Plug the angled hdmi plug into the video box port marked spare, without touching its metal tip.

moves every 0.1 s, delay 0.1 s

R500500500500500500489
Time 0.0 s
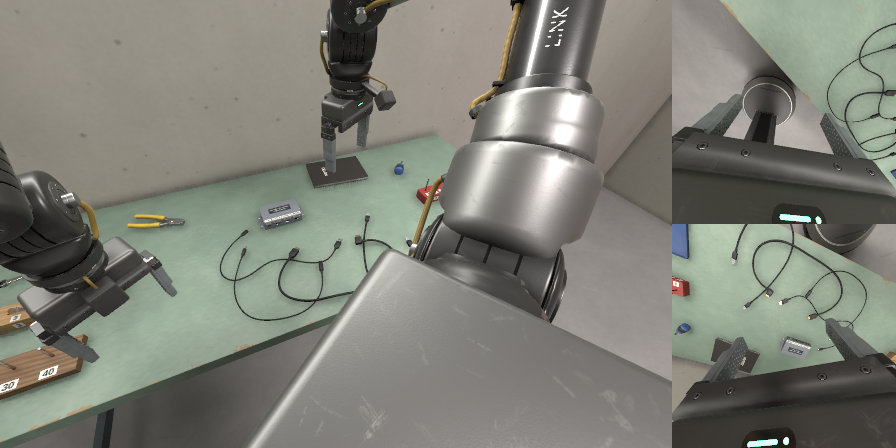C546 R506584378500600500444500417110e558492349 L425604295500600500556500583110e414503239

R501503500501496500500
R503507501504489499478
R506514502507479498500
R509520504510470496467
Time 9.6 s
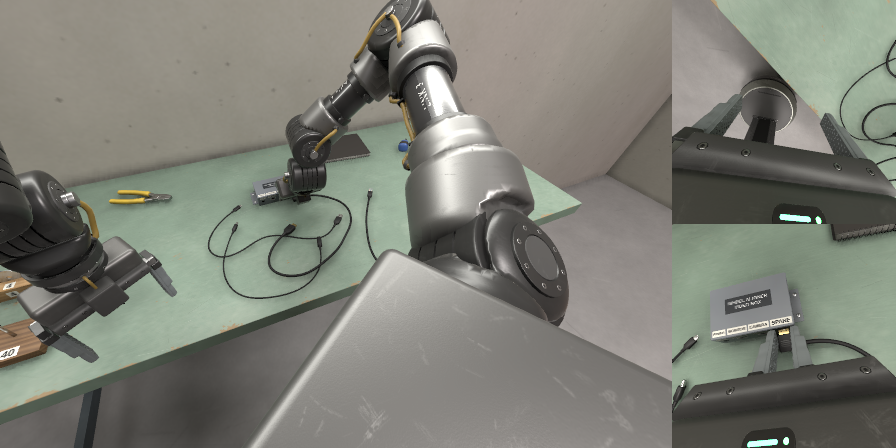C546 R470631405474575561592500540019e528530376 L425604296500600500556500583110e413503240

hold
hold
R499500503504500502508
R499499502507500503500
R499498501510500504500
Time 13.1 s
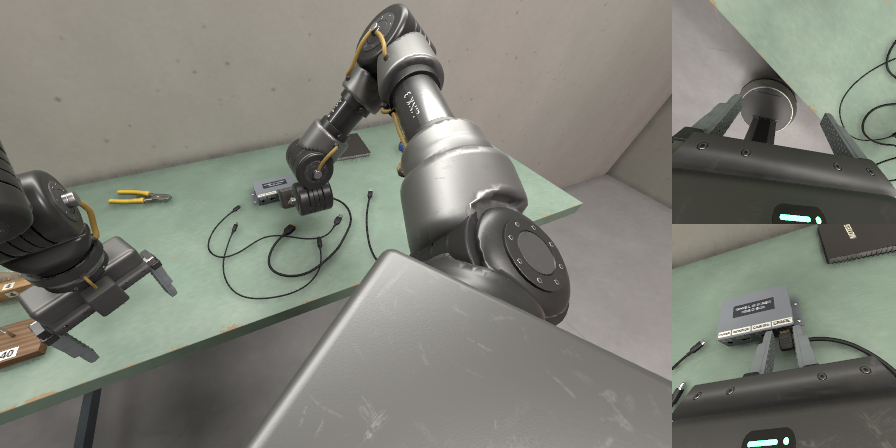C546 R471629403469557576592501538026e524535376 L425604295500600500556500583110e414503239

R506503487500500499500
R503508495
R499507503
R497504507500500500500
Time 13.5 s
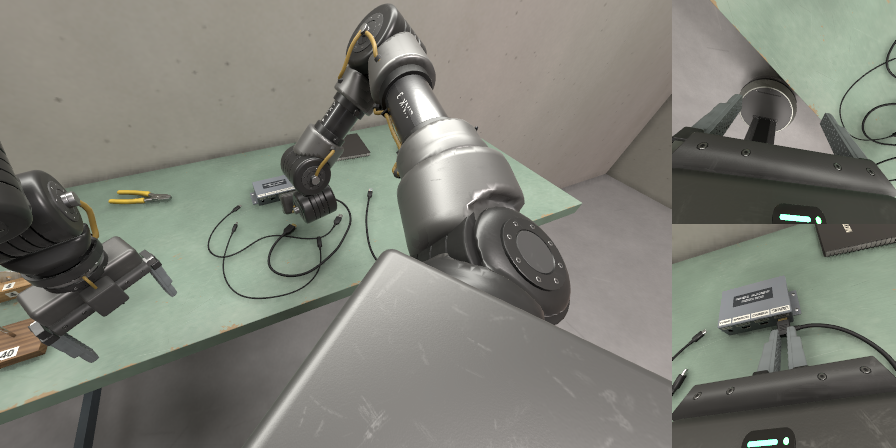C546 R472630400469558576593500538010e520535376 L425604295500600500556500583110e413503239

R496501508
R496499511
R495499513
R495500512e507501501
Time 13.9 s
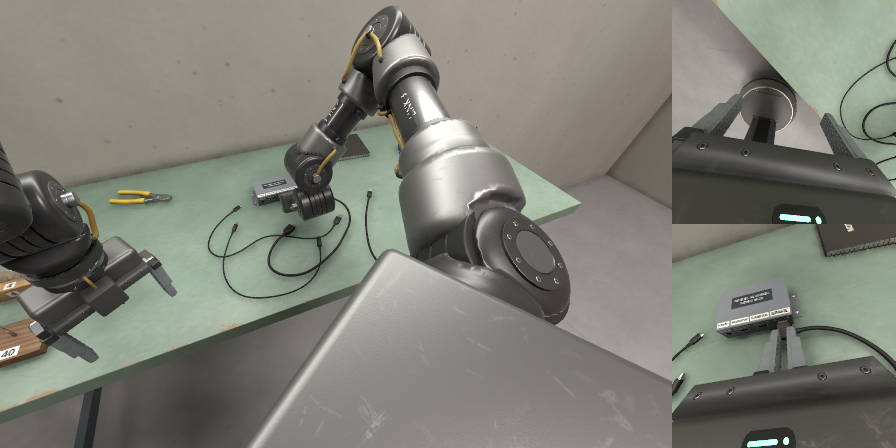C546 R471630403469558575592500538010e523535377 L425604296500600500556500583110e413503240

R495501510e505502501
hold
hold
hold
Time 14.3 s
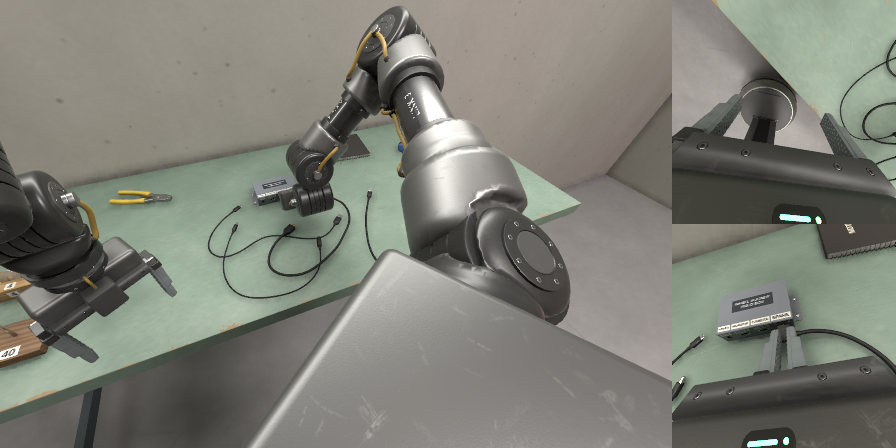C546 R471630403469559575592500538010e524536377 L425604296500600500556500583110e413503240

R496501509
hold
R496502509
hold
hold
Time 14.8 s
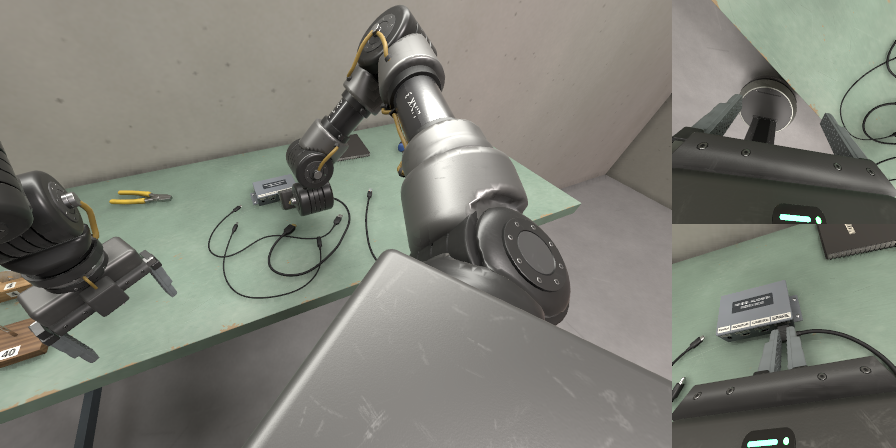C546 R471630403469559575592500538010e524536377 L425604296500600500556500583110e413503240

R496502509
R496502510
hold
R496503510
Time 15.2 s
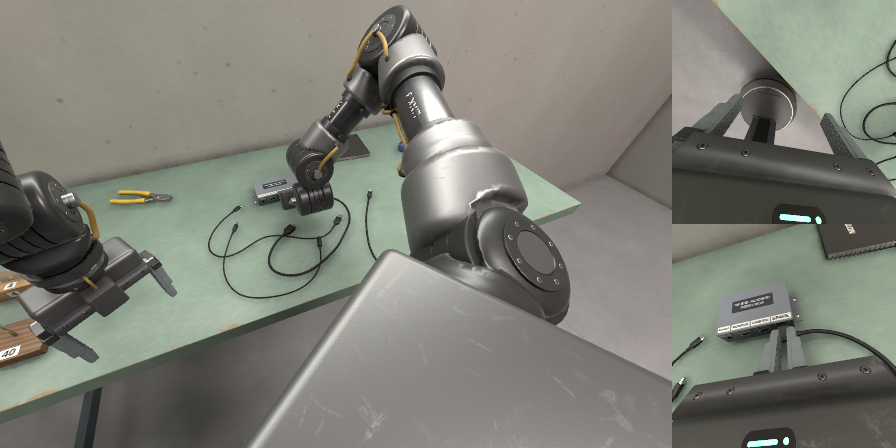C546 R471630404469559575592500538010e525536377 L425604296500600500556500583110e413503240

hold
hold
R500502500
R504499490502501501531
R507492481
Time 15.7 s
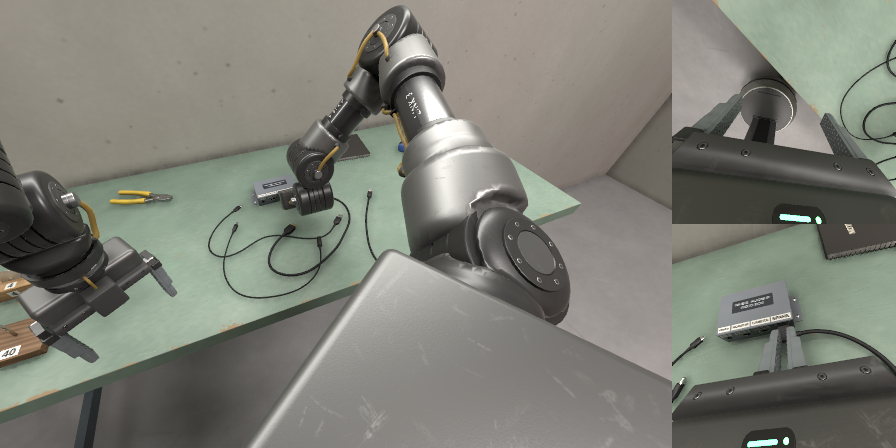C546 R471630403469558575592500538010e523536377 L425604296500600500556500583110e413503240

R508481476501500500500
R510469471
R512465469
R511466472e440470474
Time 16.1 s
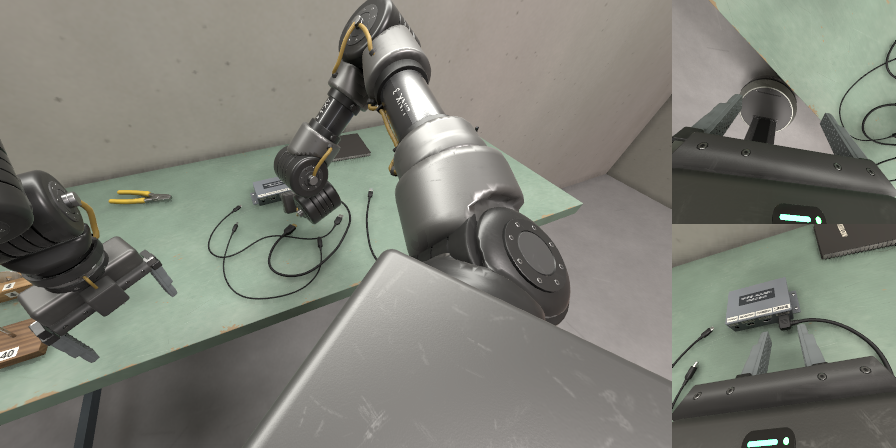C546 R474624394469558575592500538041e515531374 L425604295500600500556500583110e413503239

R509472480500500500500e463479480
R506483490e485489490
R504492497500501500500e495495496
Re497498499
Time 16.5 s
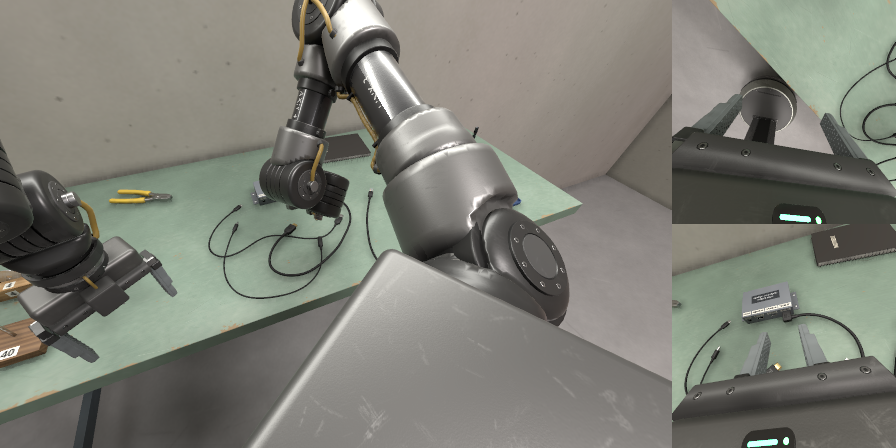C546 R478613385468558575592501539041e501522366 L425604295500600500556500583110e414503240

hold
hold
R499500500
hold
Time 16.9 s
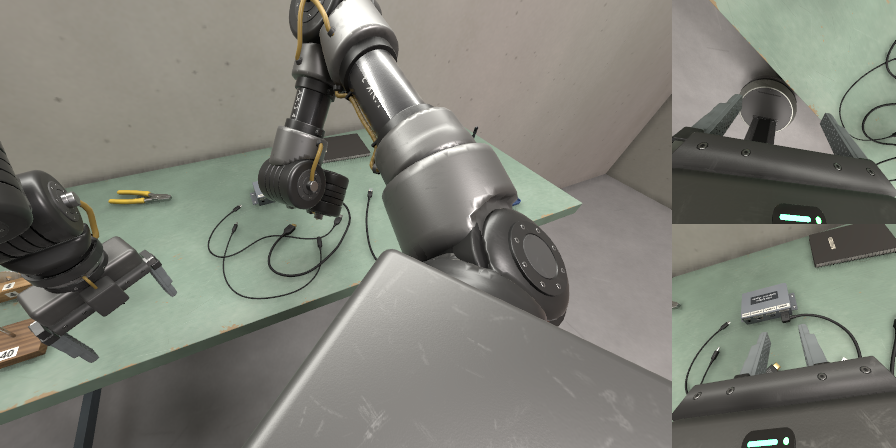C546 R478613385469558575592501538041e500522366 L425604295500600500556500583110e414503239

hold
hold
hold
hold
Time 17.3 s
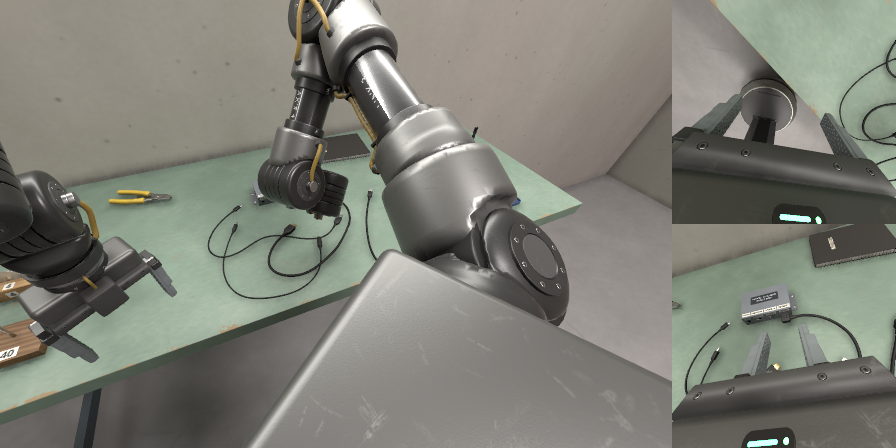C546 R478613385469558575592501538041e500522366 L425604295500600500556500583110e413503239

hold
hold
hold
hold
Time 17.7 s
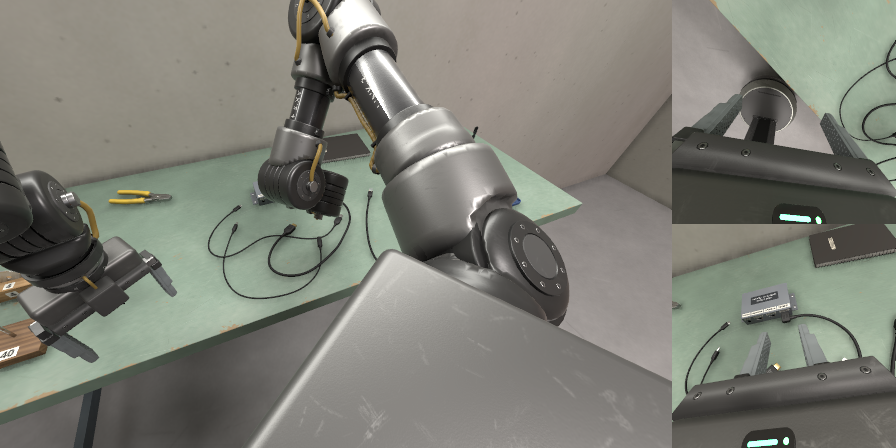C546 R478613385469558575592501538041e500522366 L425604295500600500556500583110e413503239

hold
hold
hold
hold
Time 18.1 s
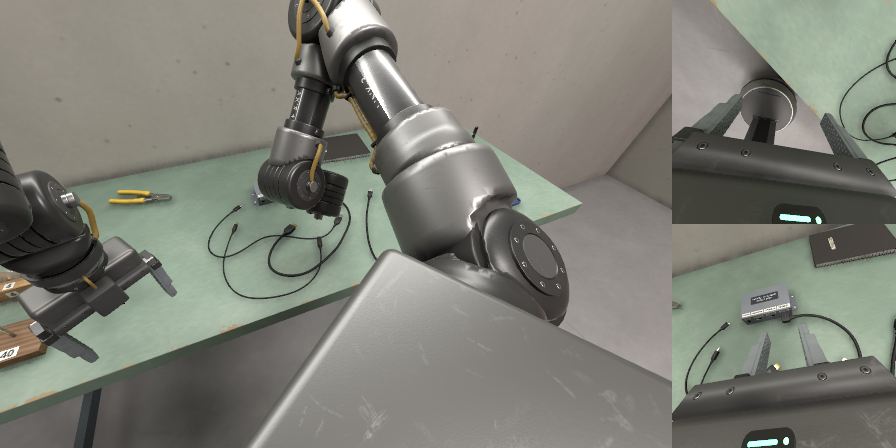C546 R478613385469558575592501538041e500522366 L425604295500600500556500583110e413503239

done
